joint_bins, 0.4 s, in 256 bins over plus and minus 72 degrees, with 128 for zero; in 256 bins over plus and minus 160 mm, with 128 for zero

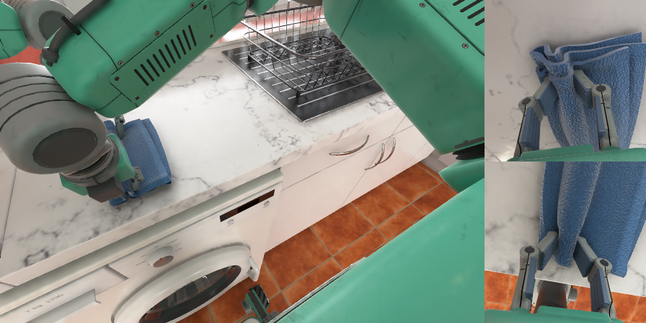R joints 114 2 74 110 -92 -73 107, 406 47 934, 35 1 -94, 2 -100 0, 18. L joints 110 8 64 73 -64 -75 58, 571 48 933, 0 -1 -100, 2 -100 1, 18. Torso joints 258. Base. Camera 110 -37 1259, 57 -32 -76, -48 -88 0

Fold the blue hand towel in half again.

135 132 131 130 137 122 122 21 132 126 132 125 133 126 128 20 128 128 128 128
